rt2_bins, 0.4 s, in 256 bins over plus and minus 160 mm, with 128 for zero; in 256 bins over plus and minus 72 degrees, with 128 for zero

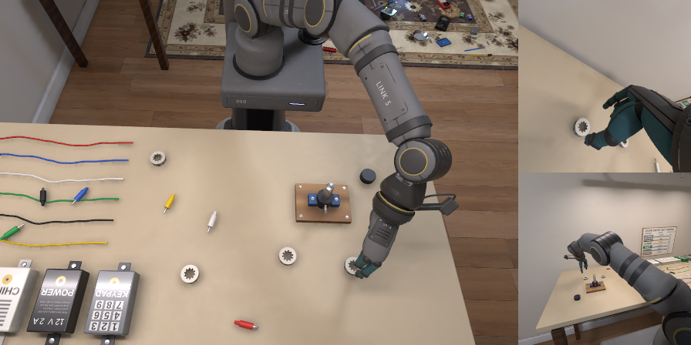R 626 221 77, 0 0 -100, 88 -47 0, 36, tips 13 6 105, 13 73 106, 5 36 62. Base. Camera 786 17 677, -48 0 -88, -4 100 2

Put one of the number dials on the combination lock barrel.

0 128 128 128 128 128 128 47 128 117 128 132 138 128 128 155 161 128 128 128
